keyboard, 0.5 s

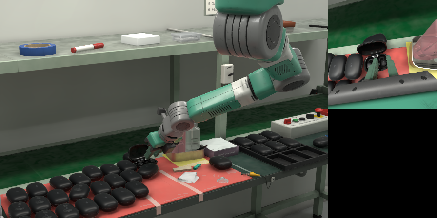R -41 597 1560, -42 74 52, 78 0 62, 24. Camera 639, 0 27 96, 100 0 0

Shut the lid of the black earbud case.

> a17 f4 s12 i1 j1 z12
